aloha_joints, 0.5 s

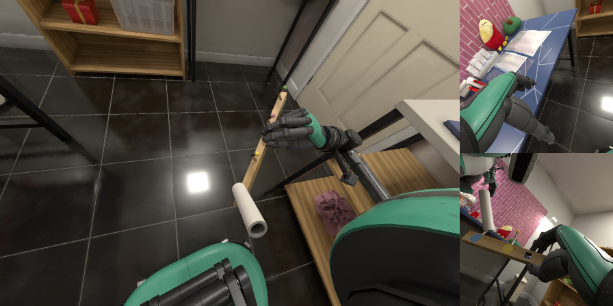R joints -16 41 37 122 -26 72 86, 404 -249 732, 33 84 -43, 11 41 90, 20, tips 15 29 125, 24 64 125, 6 64 125, -10 43 56, -22 42 51. L joints 115 146 -32 121 122 -96 29, 253 463 978, 11 -18 -98, -82 -57 1, 96, tips 15 12 123, 21 -106 124, 4 -106 125, -13 -107 122, -28 -104 102. Torso joints 21. Base. Head -26 34. Camera 279 -39 992, 38 -36 -85, -38 -90 21
[2.010, 2.543, -0.566, 2.112, 2.130, -1.668, 0.499, 1.00, 0.015, 0.012, 0.123, 0.021, -0.106, 0.124, 0.004, -0.106, 0.125, -0.013, -0.107, 0.122, -0.028, -0.104, 0.102, -0.276, 0.714, 0.640, 2.126, -0.453, 1.265, 1.505, 0.21, 0.015, 0.029, 0.125, 0.024, 0.064, 0.125, 0.006, 0.064, 0.125, -0.010, 0.043, 0.056, -0.022, 0.042, 0.051, 0.021, 0.000, 0.000, 0.000, -0.453, 0.595]

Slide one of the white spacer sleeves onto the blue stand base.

[2.010, 2.543, -0.564, 2.109, 2.132, -1.669, 0.498, 1.00, 0.015, 0.012, 0.123, 0.021, -0.106, 0.124, 0.004, -0.106, 0.125, -0.013, -0.107, 0.122, -0.028, -0.104, 0.102, -0.326, 0.708, 0.836, 2.235, -0.377, 1.249, 1.661, 0.05, 0.019, 0.059, 0.113, 0.022, 0.049, 0.119, 0.005, 0.050, 0.119, -0.010, 0.043, 0.055, -0.021, 0.042, 0.051, 0.020, 0.000, 0.000, 0.000, -0.453, 0.594]
